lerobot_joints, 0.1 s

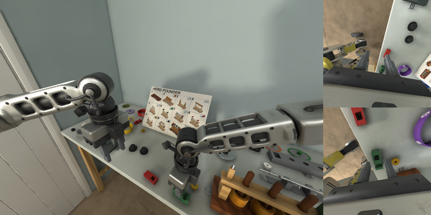R joints 105 8 -116 105 -80 63 23, 356 11 60, 0 0 -100, 93 -38 0, 38. L joints 93 63 -75 128 -77 103 -39, 329 230 201, 0 0 -100, 96 -27 0, 43. Torso joints 372. Base. Camera 129 24 476, 87 23 -44, 26 -97 0
{"right_j1.pos": 105.3, "right_j2.pos": 8.4, "right_j3.pos": -116.4, "right_j4.pos": 104.7, "right_j5.pos": -80.1, "right_j6.pos": 63.3, "right_j7.pos": 22.6, "right_grip.pos": 35, "left_j1.pos": 93.1, "left_j2.pos": 63.2, "left_j3.pos": -74.6, "left_j4.pos": 128.3, "left_j5.pos": -77.3, "left_j6.pos": 103.2, "left_j7.pos": -38.8, "left_grip.pos": 39, "t1.pos": 371.8, "forward.pos": 0.0, "left.pos": 0.0, "turn_left.pos": 0.0}

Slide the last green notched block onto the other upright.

{"right_j1.pos": 104.9, "right_j2.pos": 8.3, "right_j3.pos": -116.8, "right_j4.pos": 104.4, "right_j5.pos": -80.6, "right_j6.pos": 63.0, "right_j7.pos": 22.6, "right_grip.pos": 35, "left_j1.pos": 93.1, "left_j2.pos": 63.2, "left_j3.pos": -74.6, "left_j4.pos": 128.2, "left_j5.pos": -77.3, "left_j6.pos": 103.2, "left_j7.pos": -38.8, "left_grip.pos": 39, "t1.pos": 371.8, "forward.pos": 0.0, "left.pos": 0.0, "turn_left.pos": 0.0}
